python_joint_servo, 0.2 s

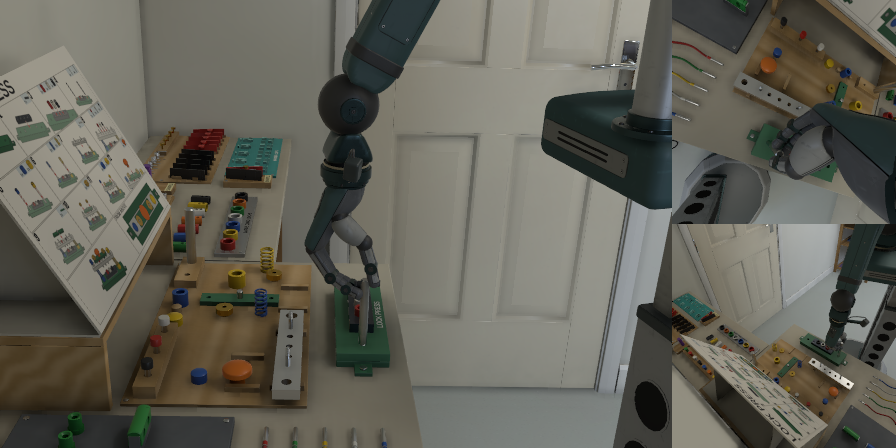R joints -82 50 103 27 25, 98 455 108, -33 -50 -80, 44 67 -60, 7, tips 15 33 124, 24 58 125, 6 53 125. Torso joints 770. Base. Camera -769 759 558, 89 -27 -37, -28 -96 3
arm.servo_j([-1.427, 0.865, 1.800, 0.470, 0.435])
arm.gripper.move(0.007)
arm.move_thumb(0.015, 0.033, 0.124)
arm.move_index(0.024, 0.058, 0.125)
arm.move_middle(0.006, 0.053, 0.125)
torso.move(0.770)
base.move(0.000, 0.000, 0.000)

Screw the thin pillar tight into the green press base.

arm.servo_j([-1.410, 0.844, 1.854, 0.447, 0.907])
arm.gripper.move(0.000)
arm.move_thumb(0.017, 0.050, 0.118)
arm.move_index(0.021, 0.046, 0.120)
arm.move_middle(0.006, 0.049, 0.124)
